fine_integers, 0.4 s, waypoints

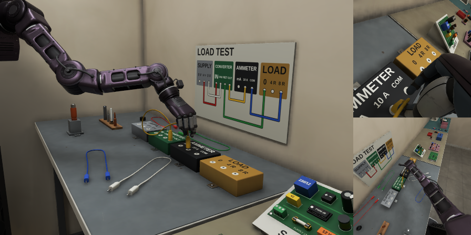R 81 -752 99, 15 -9 -98, -51 -86 0, 7, tips 12 25 105, 13 53 105, 5 37 62, -8 34 56, -18 33 49. Base. Camera -749 -1009 337, 92 33 -21, 34 -94 0
8110,-75222,9941,29798,-8086,2636,697,1237,2529,10479,1275,5320,10509,512,3651,6228,-839,3398,5556,-1844,3349,4932,0,0,0

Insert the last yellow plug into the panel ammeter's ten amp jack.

8130,-74997,9862,29799,-8093,2637,0,1235,3498,10393,1387,4293,10518,504,3667,6237,-846,3405,5504,-1744,3249,5032,-3,-8,0
